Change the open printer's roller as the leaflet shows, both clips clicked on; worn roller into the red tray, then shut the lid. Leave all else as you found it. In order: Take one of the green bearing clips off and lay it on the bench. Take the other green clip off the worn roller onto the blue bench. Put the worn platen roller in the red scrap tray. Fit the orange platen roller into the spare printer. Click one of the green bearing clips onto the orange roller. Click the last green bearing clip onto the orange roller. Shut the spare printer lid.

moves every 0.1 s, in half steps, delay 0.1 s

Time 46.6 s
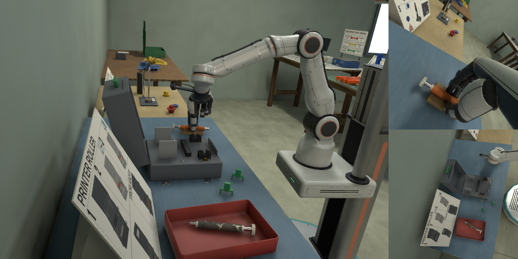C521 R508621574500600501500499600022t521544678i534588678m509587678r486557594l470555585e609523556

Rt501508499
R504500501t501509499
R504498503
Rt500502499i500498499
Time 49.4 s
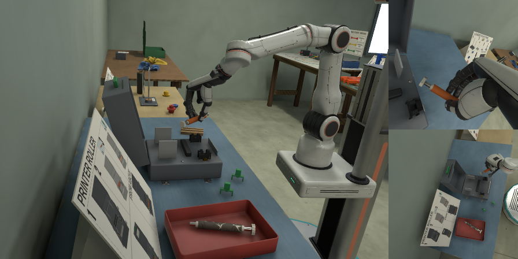C521 R511596534499600502420498560013t521553676i534587678m509587677r486561580l469559572e635516558

R504484446498462502500
R505486444498462502500
R506490446496464499500
R506490446496462499500
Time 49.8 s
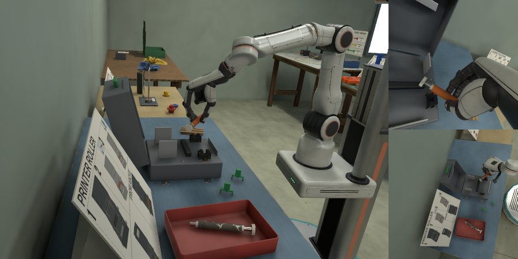C521 R512593522499600502406499535013t521553676i534587678m509587677r486561580l469559572e638516559

R504490446496462501500
R504494446498464502500
R504498446498464500500
R504500446496462499500
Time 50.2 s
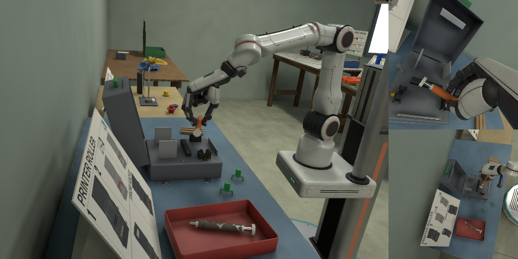C521 R513592510499600502400499507013t521553676i534587678m509587677r486561580l469559572e638516559

R503508452496466499500
R504518460496472501500
R503528478496484501500
R501528496496494499500
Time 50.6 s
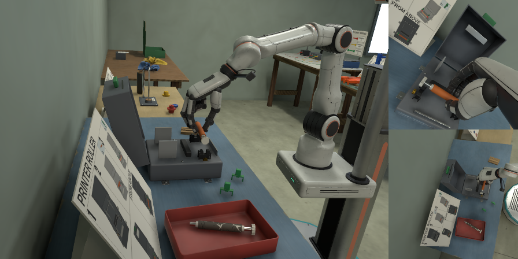C521 R514594499500600501402500482013t521553676i534587678m509587677r486561580l469559572e636516558

R500520502
R502512502
hold
hold
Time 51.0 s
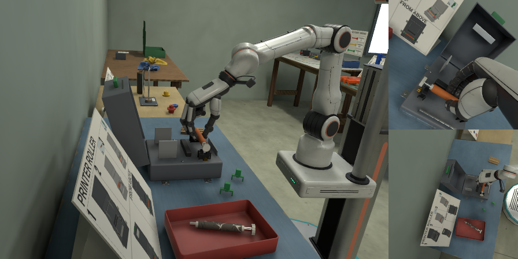C521 R514599498500600500402500479013t521553676i534587678m509587677r486561580l469559572e635516557

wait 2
R501500504
R501504508498502500500
R500506510496502499500
R501506508494502499500
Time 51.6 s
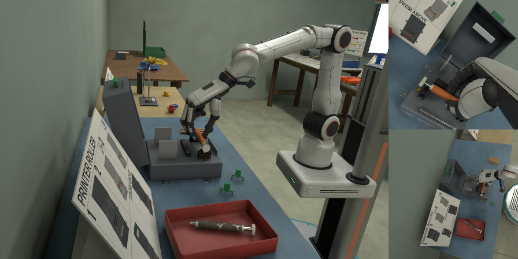C521 R514600498500600499402500479013t521553676i534587678m509587677r486561580l469559572e635516558

R501508504
R502508502
R502508502
R502508502
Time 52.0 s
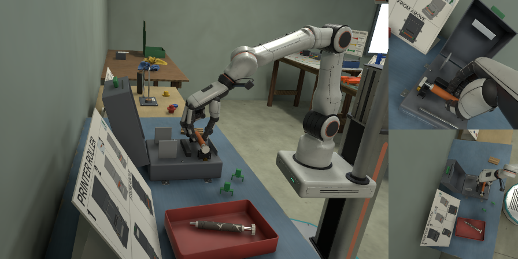C521 R514602499501600497402500480013t521553676i534587678m509587677r486561580l469559572e635516558

R502510502
R502510502
R502510502
R500510502
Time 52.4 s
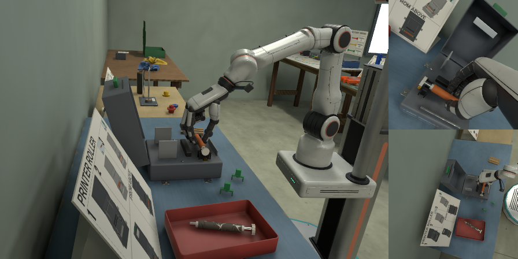C521 R514604499501600497402500480013t521552676i534587678m509587677r486561580l469559572e635516558

R500510502
R500512502
R500512502
R500498502
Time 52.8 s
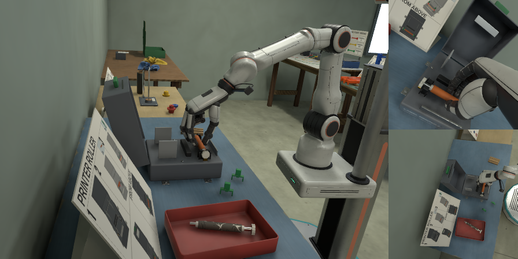C521 R514606499500600497402500480013t521552676i533586678m509587677r486561580l469559572e635516557

hold
hold
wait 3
R500498502t501516495i499492498m500494498
R500496502t500504499i500498500m500498500
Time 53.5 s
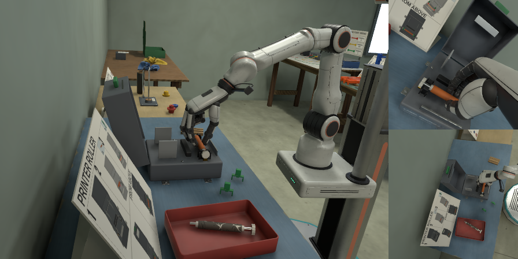C521 R514606499501600497402500480013t521552677i533586678m509587677r486561580l469559572e635516557

Rt500499500i500501500m500501500
Rt500499500i500501500m500501500
Rt500499499i500502499m500502499
R502494500t500498500i500503500m500503500
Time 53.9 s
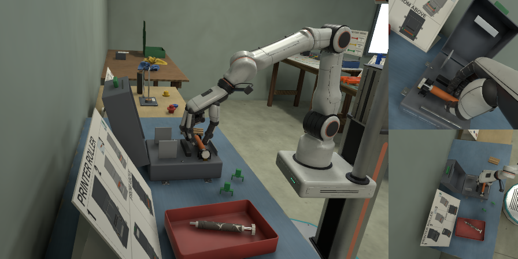C521 R514606499501600497402500480017t521549677i534588678m509588677r486561580l469559572e635516557

R502478500t500491500i500507500m500507500r500499502l500499502
R502460502t500489500m500507501r500496505l501496504
R502452502t500492500i500503500m500504501r500498508l501497507
R502456502t501497500m500499501r500499505l501499504
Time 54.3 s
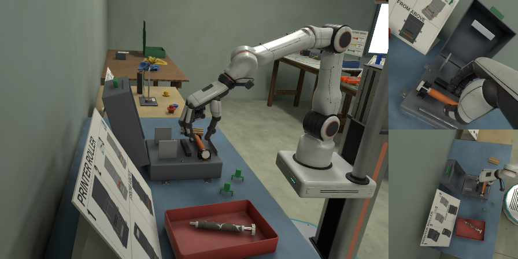C521 R514600499500600497402500480034t521540677i534594678m509595677r486558583l469556575e636516558

R500472500r500500503l501500503
Rm500499500r500500503l501500502
Rr500500503l500500502
R502500502r500500503l500500502
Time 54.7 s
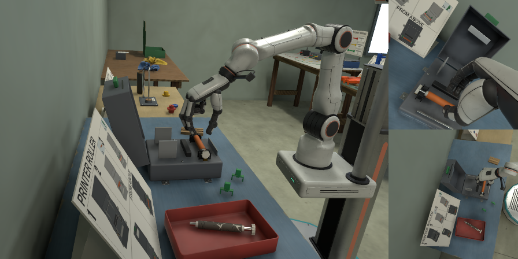C521 R514595499500600497402500480034t521538677i534594678m509594678r486558589l470556580e636516558

Rr500500503l500500502
Rr500500503l501500503
R501498504
Rl501500502
